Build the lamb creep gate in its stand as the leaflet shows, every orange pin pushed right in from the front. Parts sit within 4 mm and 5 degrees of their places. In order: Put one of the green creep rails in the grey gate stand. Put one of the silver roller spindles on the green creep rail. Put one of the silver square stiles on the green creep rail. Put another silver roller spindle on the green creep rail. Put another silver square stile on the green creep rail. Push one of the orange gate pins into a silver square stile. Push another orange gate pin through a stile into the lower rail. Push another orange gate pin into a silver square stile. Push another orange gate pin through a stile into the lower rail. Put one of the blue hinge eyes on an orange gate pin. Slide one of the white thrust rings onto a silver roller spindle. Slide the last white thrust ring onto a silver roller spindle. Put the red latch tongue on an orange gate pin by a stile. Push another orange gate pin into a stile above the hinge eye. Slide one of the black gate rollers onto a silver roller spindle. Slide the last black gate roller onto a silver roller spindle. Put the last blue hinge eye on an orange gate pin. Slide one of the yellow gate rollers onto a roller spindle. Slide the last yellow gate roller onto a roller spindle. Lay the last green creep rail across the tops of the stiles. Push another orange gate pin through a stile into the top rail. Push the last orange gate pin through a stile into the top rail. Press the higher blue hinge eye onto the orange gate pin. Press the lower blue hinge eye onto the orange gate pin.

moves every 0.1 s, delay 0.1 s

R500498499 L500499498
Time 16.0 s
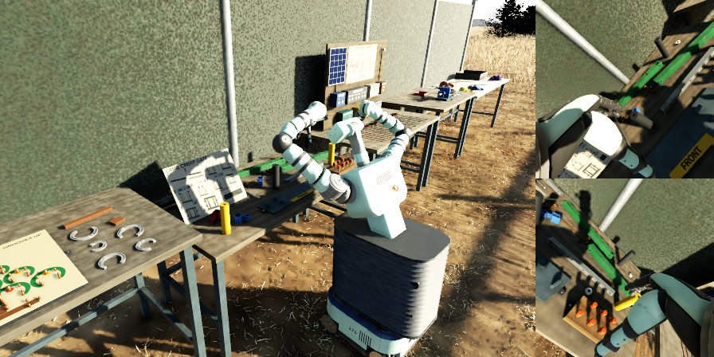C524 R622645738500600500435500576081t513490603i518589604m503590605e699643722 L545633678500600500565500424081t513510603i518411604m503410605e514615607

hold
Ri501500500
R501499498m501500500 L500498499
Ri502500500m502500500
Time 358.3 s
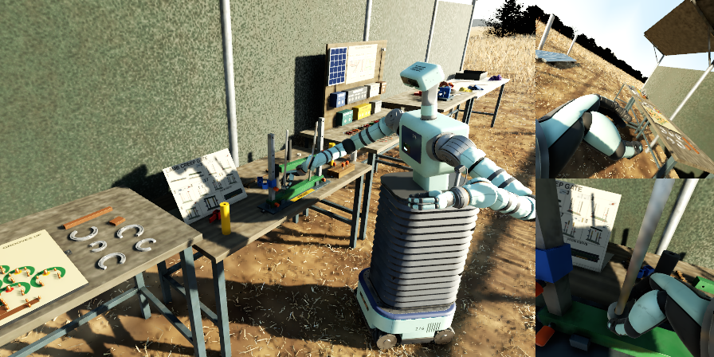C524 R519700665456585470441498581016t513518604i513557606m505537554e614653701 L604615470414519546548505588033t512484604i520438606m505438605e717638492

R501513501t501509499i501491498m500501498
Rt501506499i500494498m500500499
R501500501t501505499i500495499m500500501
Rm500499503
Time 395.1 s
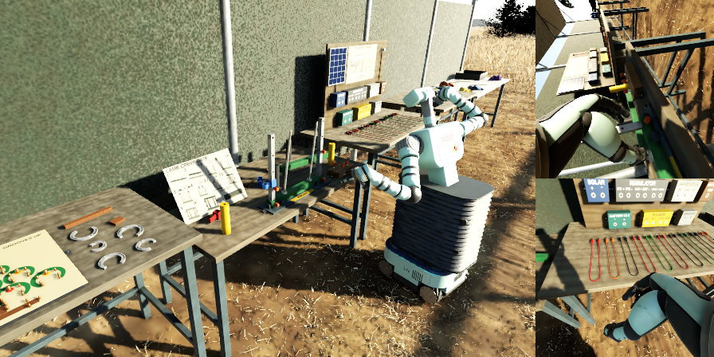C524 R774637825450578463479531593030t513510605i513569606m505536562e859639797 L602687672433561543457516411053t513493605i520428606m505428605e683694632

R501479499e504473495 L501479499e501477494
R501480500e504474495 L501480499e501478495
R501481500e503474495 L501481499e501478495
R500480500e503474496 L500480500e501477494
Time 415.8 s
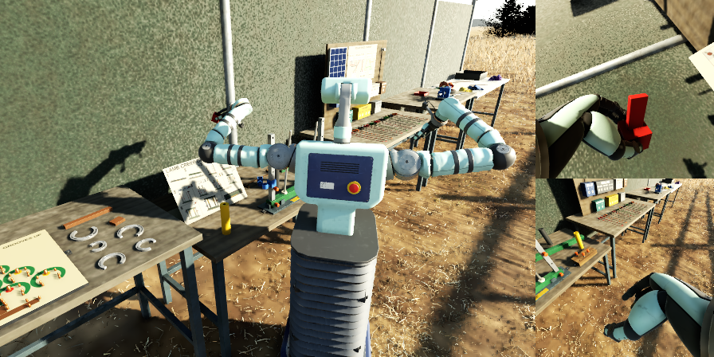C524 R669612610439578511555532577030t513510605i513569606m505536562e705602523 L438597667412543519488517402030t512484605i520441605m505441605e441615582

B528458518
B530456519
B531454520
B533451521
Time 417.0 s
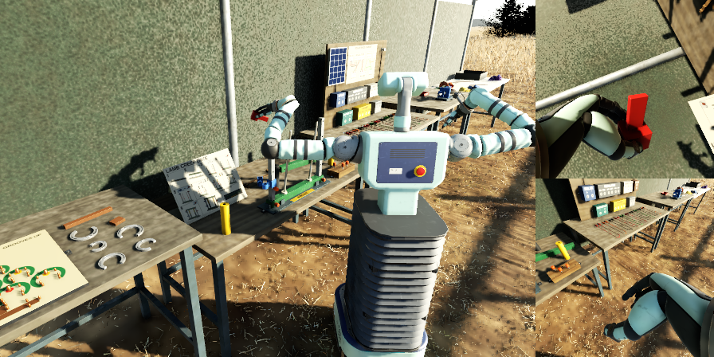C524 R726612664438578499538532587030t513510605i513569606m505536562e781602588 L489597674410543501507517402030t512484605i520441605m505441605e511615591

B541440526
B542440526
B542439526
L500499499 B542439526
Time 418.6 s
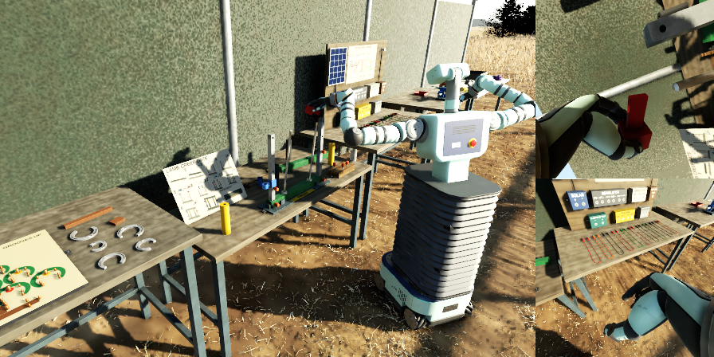C524 R790613765441578480511532594030t513510605i513569606m505536562e864602707 L561597703414543473537517408030t512484605i520441605m505441605e605615630

B528458518
B527461516
B525464515
B523466515
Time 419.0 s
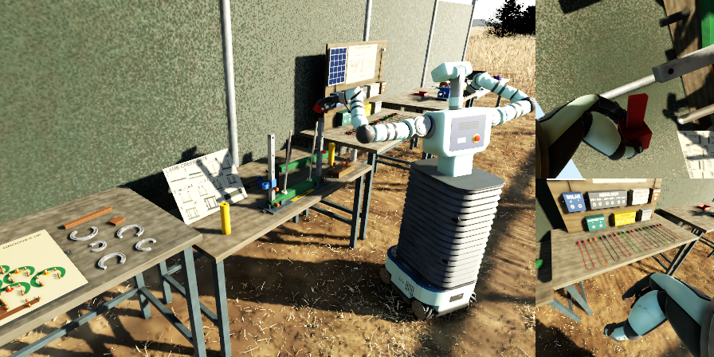C524 R798612785442578477506532595030t513510605i513569606m505536562e875602730 L573597710415543469541517411030t512484605i520441605m505441605e620615640

B521469513
B518472511
B516476510
B514479509
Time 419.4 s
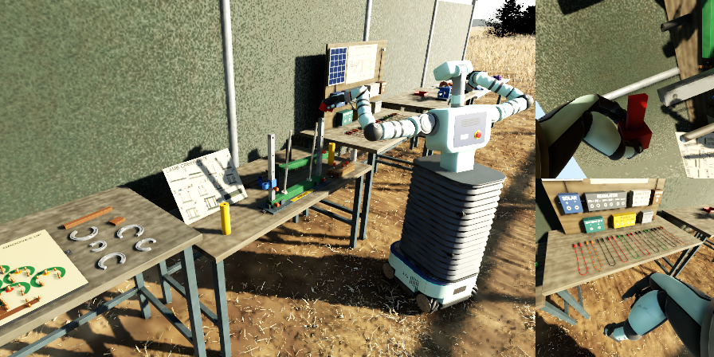C524 R803613800443578475502532595030t513510605i513569606m505536562e882602747 L581597716417543465545517412030t512484605i520441605m505441605e631615647

B512482508
B510486507
Lt502484496m500507498 B507489505
B505493503
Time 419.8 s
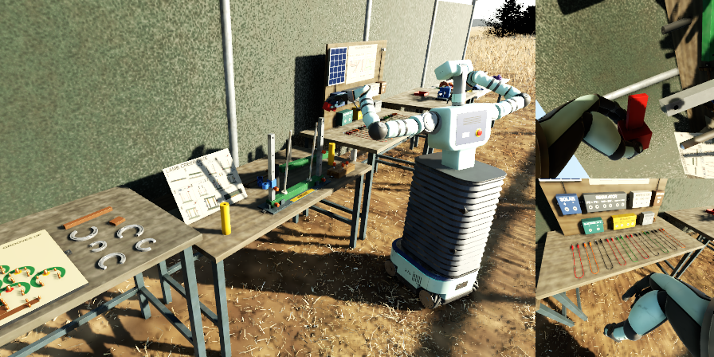C524 R806613808444578473500532595030t513510605i513569606m505536562e885602756 L585597719417543463547517413030t512484605i520441605m505441605e636615651

B502496501
hold
hold
hold
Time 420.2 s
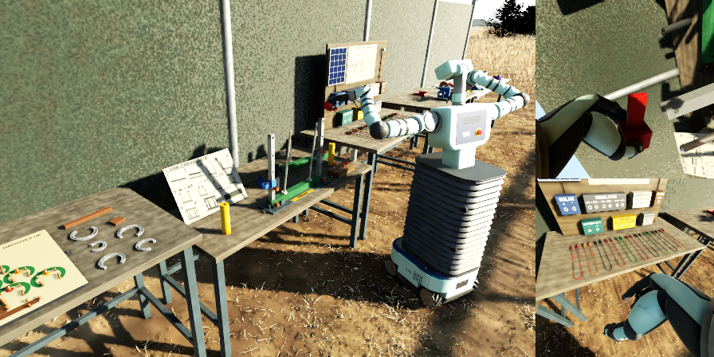C524 R806612809444578473499532595030t513510605i513569606m505536562e886602757 L586597720418543463547517414030t514484604i520441605m505441605e637615651

hold
hold
hold
hold
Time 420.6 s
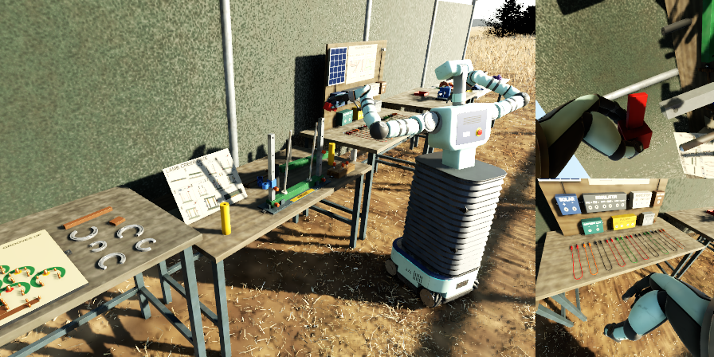C524 R806612809444578473499532595030t513510605i513569606m505536562e885602757 L586597720418543463547517413030t514484604i520441605m505441605e637615651

Lt500484497
hold
hold
L498500502502497498500
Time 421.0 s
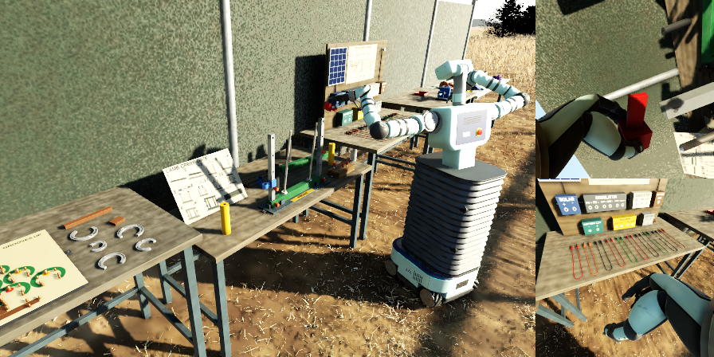C524 R806612809444578473499532595030t513510605i513569606m505536562e885602757 L586597720418543463547517414030t513484605i520441605m505441605e637615651

L494503505504494496500
L491506508506490493500
L489507510508488491500
L490506509507490493500
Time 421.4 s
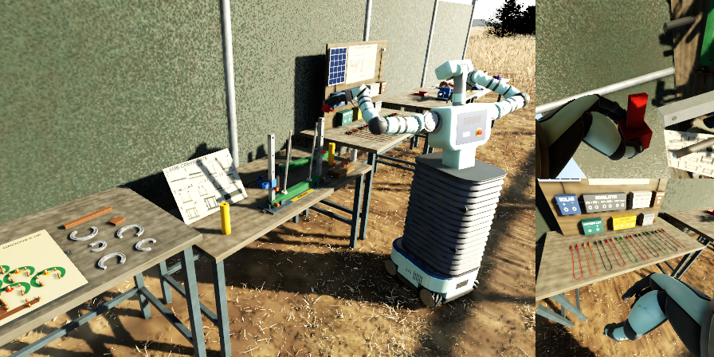C524 R806612809444578473499532595030t513510605i513569606m505536562e885602757 L582601723428555456561518423030t513484605i520441605m505441605e635607656

L493504506505493495500
hold
L500498499501499499500
L501498499t499484496
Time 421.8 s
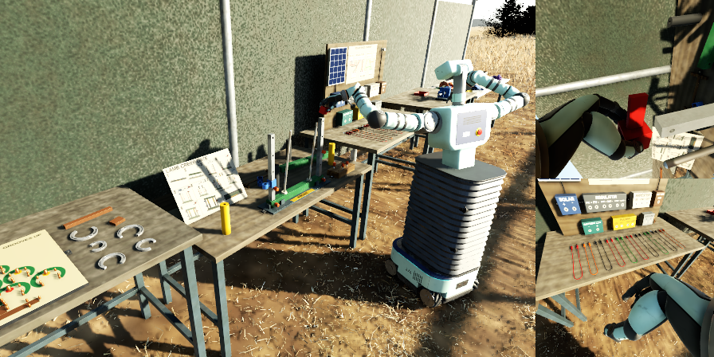C524 R806612809444578473499532595030t513510605i513569606m505536562e886602757 L580603725434560454567518428030t513484605i520441605m505441605e635602659

hold
L501499499
L501504500499501499500
L501510500499500498500
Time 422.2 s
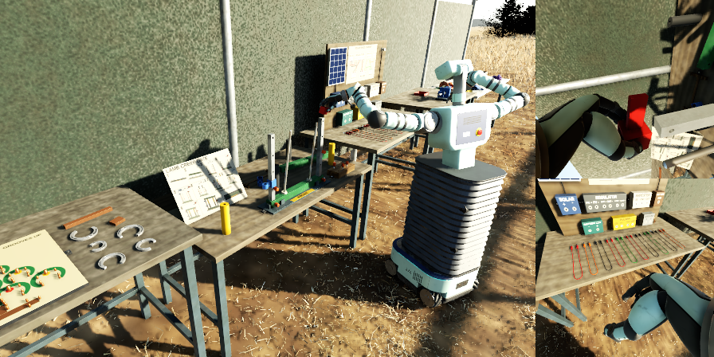C524 R806612809444578473499532595030t513510605i513569606m505536562e885602757 L580604725435560454567517427030t512484604i520441605m505441605e635602659

L501510500
L501508500500500499500
L498504499
L496500499
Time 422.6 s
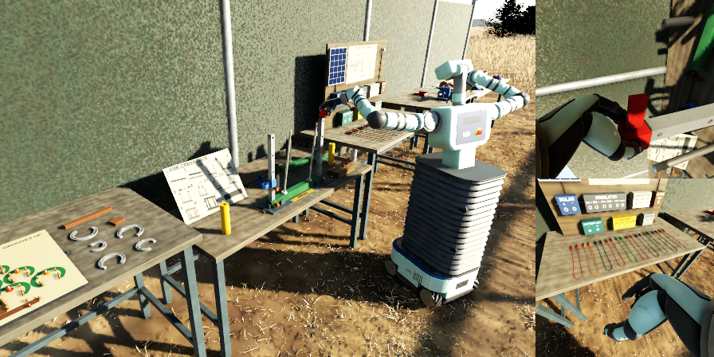C524 R806612809444578473499532595030t513510605i513569606m505536562e885602757 L579608726436561454567516428030t512484604i520441605m505441605e635603659

L496498499500500498500
L496498499500500497500
L497498499500500494500
L498498499500500492500
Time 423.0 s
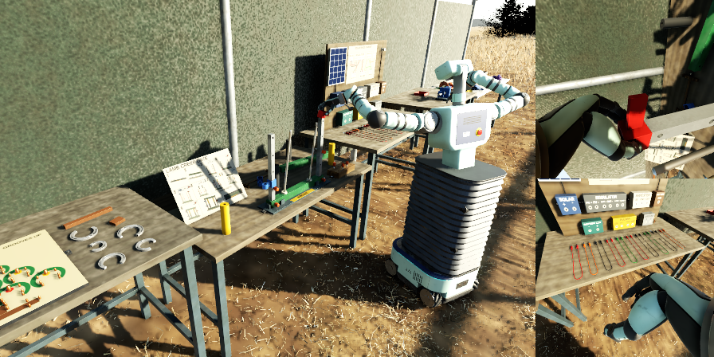C524 R806612809444578473499532595030t513510605i513569606m505536562e886602757 L577609726440564453568512428030t512484604i520441605m505441605e635601660

L499498499500500491500
L499498499500500491500
L499499499501500491500
L499500499501500492500
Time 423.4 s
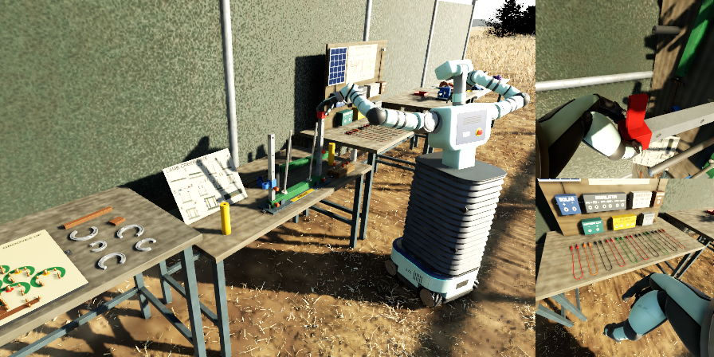C524 R806612809444578473499532595030t513510605i513569606m505536562e886602757 L577609726449572453569502428030t512484604i520441605m505441605e635598662

L501502499500500495500
L503504499
L503502499t502484497
hold
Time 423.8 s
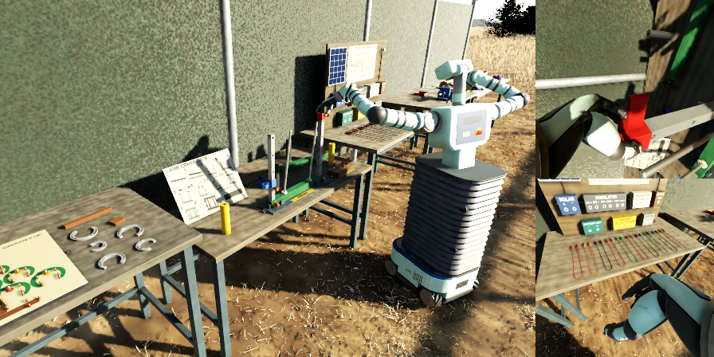C524 R806612809444578473499532595030t513510605i513569606m505536562e886602757 L577611726452574453569499428030t512484604i520441605m505441605e635598662

hold
L502504499
L502510499501500501500
L501512499
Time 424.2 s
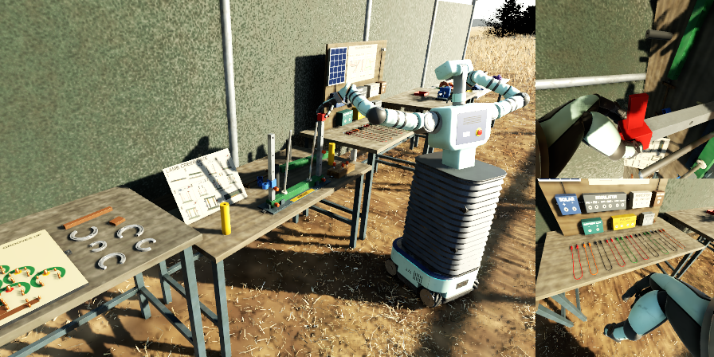C524 R806612809444578473499532595030t513510605i513569606m505536562e885602757 L577614726452574454569500428030t513484604i520441605m505441605e635600661

L501513499501499501500
L502516499
L502520499
L502528499501500500500
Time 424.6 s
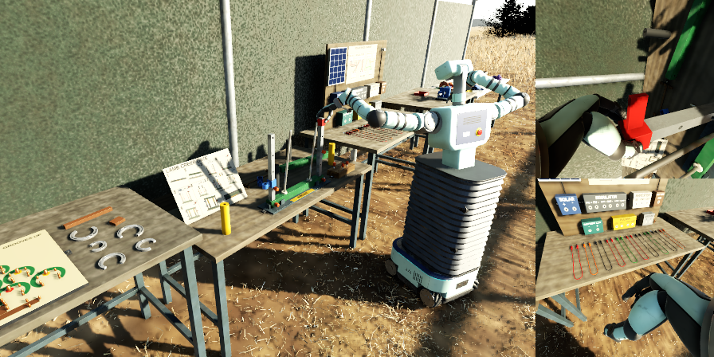C524 R806612809444578473499532595030t513510605i513569606m505536562e886602757 L577622725452574454570501428030t513484604i520441605m505441605e635603659

L501535499e501505495
L501538499
L501538499
L501538499
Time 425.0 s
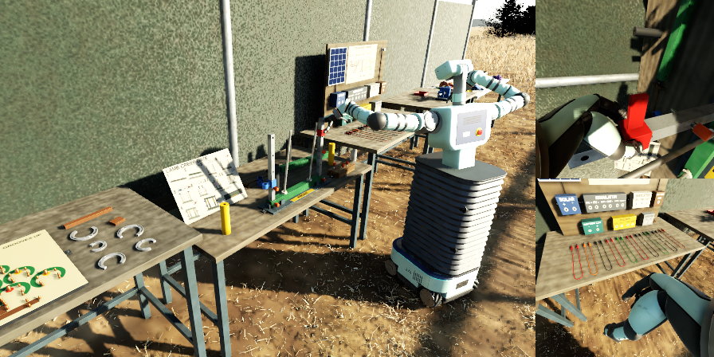C524 R806612809444578473499532595030t513510605i513569606m505536562e886602757 L577640725452574454570501429030t513484604i520441605m505441605e635605658

L502537500
L502530500
L501522499
L501514499e499492507
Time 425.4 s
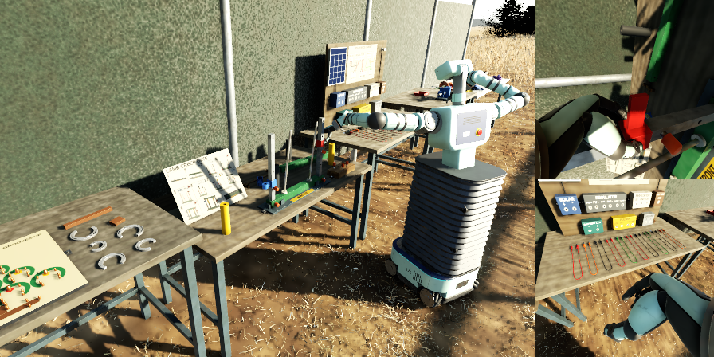C524 R806612809444578473499532595030t513510605i513569606m505536562e885602757 L577655726452574454570501429030t513484604i520441605m505441605e635604659

L501508499
hold
hold
hold
hold
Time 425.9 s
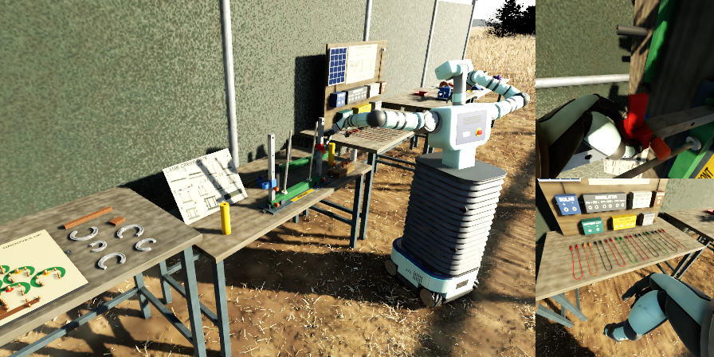C524 R806612809444578473499532595030t513510605i513569606m505536562e886602757 L577657726452575454570501428030t513484604i520441605m505441605e635602660

hold
hold
L502497500
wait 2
Lt500484496i500508498
hold
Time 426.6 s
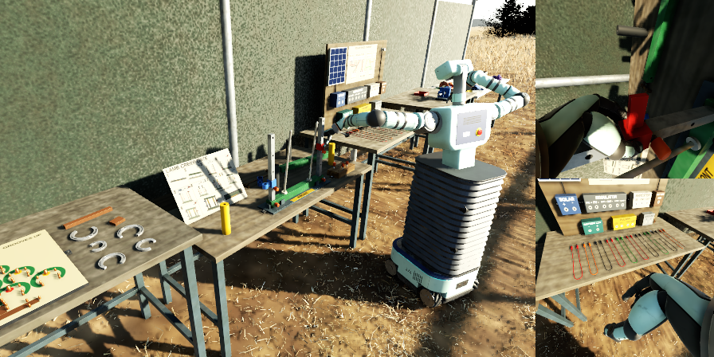C524 R806612809444578473499532595030t513510605i513569606m505536562e886602757 L577657726452575454570501428030t513484604i520441605m505441605e635602661

Lt500492499i500504499m500504499
Lt501500500i499500500m500501500
Lt500501500i499499500m500499500
Lt500501500i499498500m500498500
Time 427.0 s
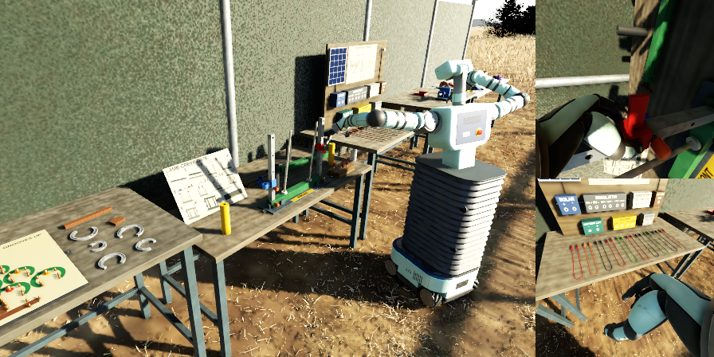C524 R806612809444578473499532595030t513510605i513569606m505536562e886602757 L577657726452575454570501428033t513486605i520440605m505441606e635602661

Lt500501500i500498500m500497500
Lt500502500i500497500m500497500
Lt500506500i500492500m500492500
Lt500504500
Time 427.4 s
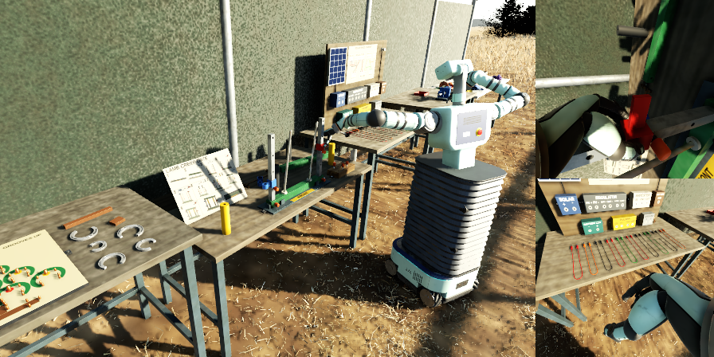C524 R806612809444578473499532595030t513510605i513569606m505536562e886602757 L578657726452575454570501428038t513487605i520437605m505437606e635602661

hold
hold
hold
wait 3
L504493502
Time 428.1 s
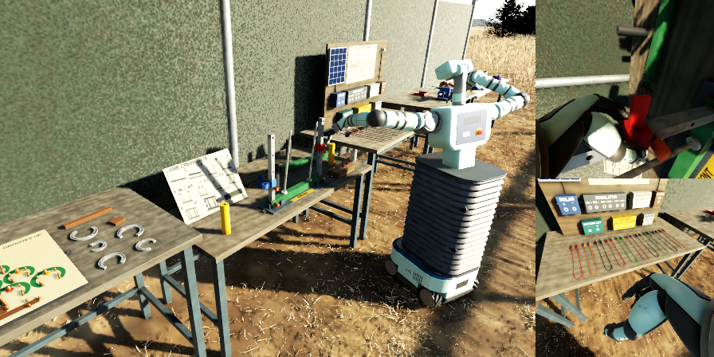C524 R806612809444578473499532595030t513510605i513569606m505536562e885602757 L578657726452575454570501428047t513490605i520431605m505431606e635602661

L510484508
L514478512
L516476512
L515480509500502498500
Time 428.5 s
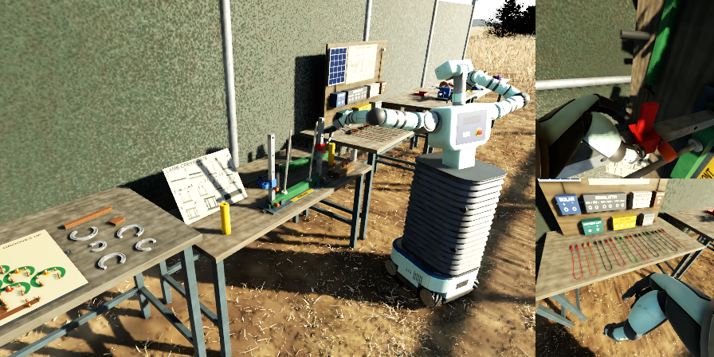C524 R806612809444578473499532595030t513510605i513569606m505536562e885602757 L582650730452575454570501428047t513490605i520431605m505431606e635598663

L514486505500504496500
L510492501500504496500
hold
hold
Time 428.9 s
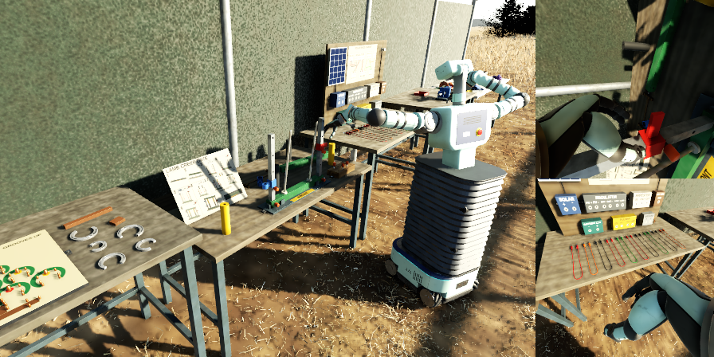C524 R806612809444578473499532595030t513510605i513569606m505536562e886602757 L587646732453577457566498425047t513490605i520431605m505431606e635601661

hold
hold
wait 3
L500499499
hold
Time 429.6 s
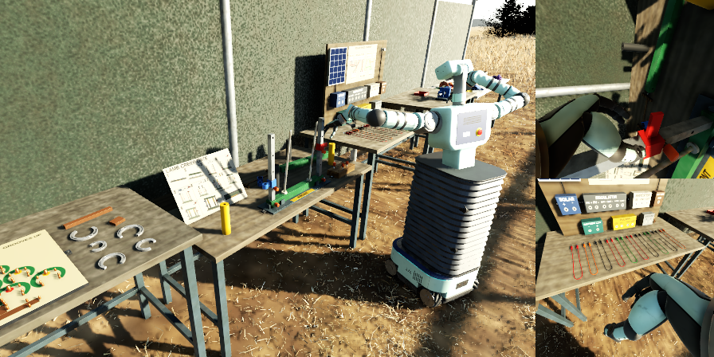C524 R806612809444578473499532595030t513510605i513569606m505536562e885602757 L587646732453577456566498425047t513490605i520431605m505431606e635601661

hold
hold
L507498501501502497500t500494500i500505500m500505500
L514498504501505493500
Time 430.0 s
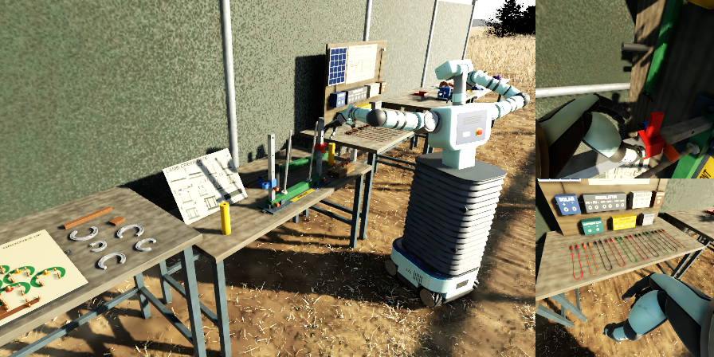C524 R806612809444578473499532595030t513510605i513569606m505536562e885602757 L588646733454578457565497424045t513489605i520432605m505432606e635602661

L520502507503508490500t499494500i500505500m500506500
L524509511505510487500t500498500i500501500m500502500
L526517514506510485500t500493499i500504500m500504499
L525524515507509485500t500499500i500501500m500502500
